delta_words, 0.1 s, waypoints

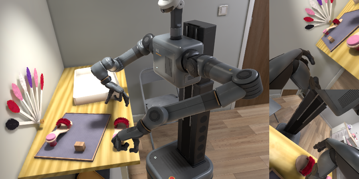R -157 679 1040, -13 97 -22, 99 12 -7, 96, tips 17 -13 122, 29 106 124, 6 107 124, -13 40 66. L -95 674 655, -22 96 -19, 98 21 -7, 22, tips 17 -20 108, 26 -73 109, 6 -44 74, -13 -40 66. Base. Camera 815, -4 50 87, 100 8 0

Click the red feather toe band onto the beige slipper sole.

done
